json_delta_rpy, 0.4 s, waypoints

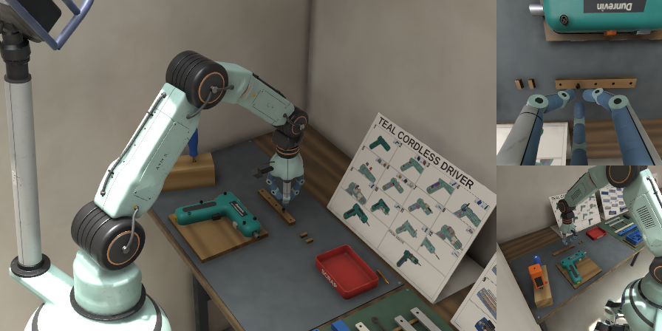R 499 -81 62, 0 1 -100, 78 63 1, 14, tips 0 -16 147, 13 8 146, -13 8 147. Base. Camera -714 -932 1263, 63 50 -59, 63 -78 0

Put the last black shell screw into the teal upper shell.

{"arm": {"position": {"x": 3.5, "y": -4.2, "z": -4.0}, "rotation": {"roll": 0.1, "pitch": 0.2, "yaw": 0.4}, "thumb": {"thumb_x": 0.0, "thumb_y": 0.1, "thumb_z": -1.7}, "index": {"index_x": 0.0, "index_y": 0.1, "index_z": 0.0}, "middle": {"middle_x": 0.9, "middle_y": -0.1, "middle_z": 0.2}}}
